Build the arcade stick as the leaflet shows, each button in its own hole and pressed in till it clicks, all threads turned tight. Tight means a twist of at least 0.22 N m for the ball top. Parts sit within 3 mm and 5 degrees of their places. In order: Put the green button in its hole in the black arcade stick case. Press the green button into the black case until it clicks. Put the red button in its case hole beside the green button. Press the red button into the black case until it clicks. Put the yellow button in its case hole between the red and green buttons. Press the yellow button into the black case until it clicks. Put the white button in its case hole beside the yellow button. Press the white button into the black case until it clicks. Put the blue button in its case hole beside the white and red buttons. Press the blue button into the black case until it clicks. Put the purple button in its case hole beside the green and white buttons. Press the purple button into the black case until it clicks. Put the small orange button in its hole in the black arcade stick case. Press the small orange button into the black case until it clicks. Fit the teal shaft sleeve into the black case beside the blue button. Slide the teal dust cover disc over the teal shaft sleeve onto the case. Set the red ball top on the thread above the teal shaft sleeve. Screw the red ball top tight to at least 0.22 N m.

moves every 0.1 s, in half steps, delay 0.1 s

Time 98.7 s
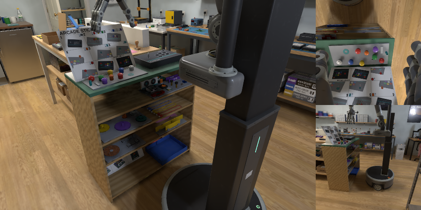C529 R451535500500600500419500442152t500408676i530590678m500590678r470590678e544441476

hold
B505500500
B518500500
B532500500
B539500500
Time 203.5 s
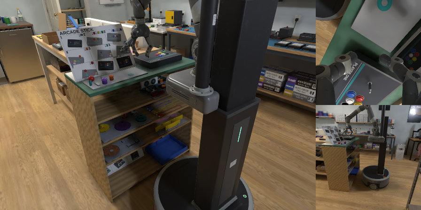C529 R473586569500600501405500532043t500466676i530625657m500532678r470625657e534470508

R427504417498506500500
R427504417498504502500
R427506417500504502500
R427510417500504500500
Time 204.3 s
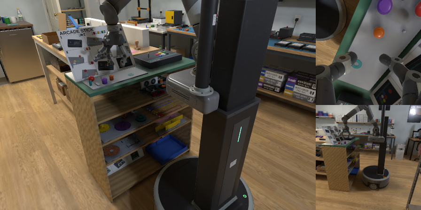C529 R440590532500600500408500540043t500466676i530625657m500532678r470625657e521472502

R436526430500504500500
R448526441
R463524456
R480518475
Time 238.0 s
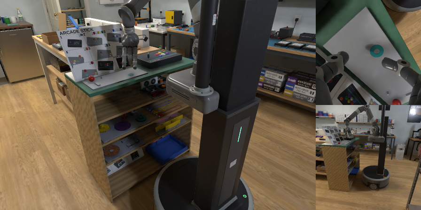C529 R460597553500600500500500400060t500451675i530625657m500534661r470624657e534473517

R491526479t500510492m500496498
R495518488t500509500i500497503m500488495r500497502
Rt500498502i500500499m500501500r500500499
Rt500499496i500500499r500501499
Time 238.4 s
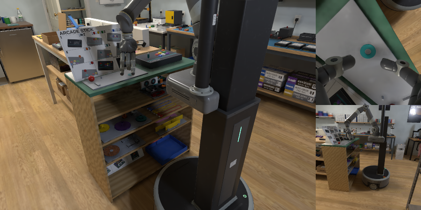C529 R458603548500600500500500400042t500465662i530624657m500530659r470624658e531475518

Rt500498494i500502498
hold
R500510500
R500528500
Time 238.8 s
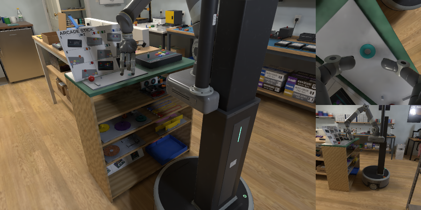C529 R458603548500600500500500400046t500464658i530625656m500534660r470625657e531474518

R500538500
R500536502
R502528500
R500520500
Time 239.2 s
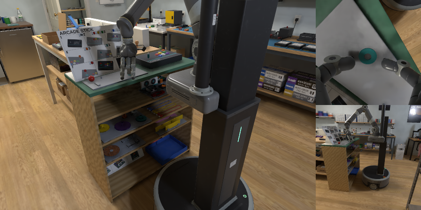C529 R458610548500600500500500400046t500464658i530625657m500534660r470625657e529477521

R500512498
R500506500
hold
hold
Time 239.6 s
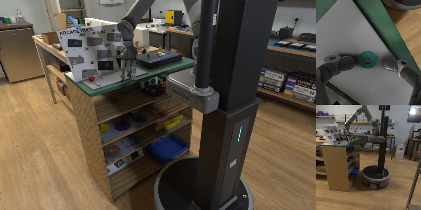C529 R458612548500600500500500400046t500464657i530625657m500534659r470625657e527478522

Rt500504501m500496501
hold
Rm500496501
Rt500506500m500496500
Rm500495500
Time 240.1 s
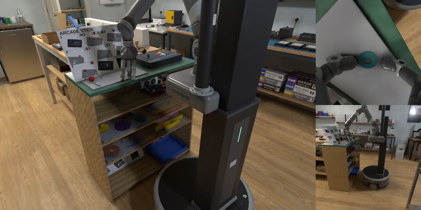C529 R458612548500600500500500400039t500467658i530625657m500530660r470625657e528478522

hold
Rt500503500m500496500
Rm500496501
Rt500499501m500496501
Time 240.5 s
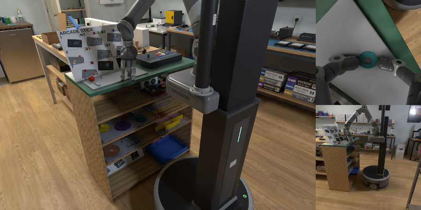C529 R458612548500600500500500400030t500472657i530625657m500525659r470625657e527478522

Rt500497501m500496501
Rm500496500
Rm500495500
Rt500502500i500499501m500499500r500499501
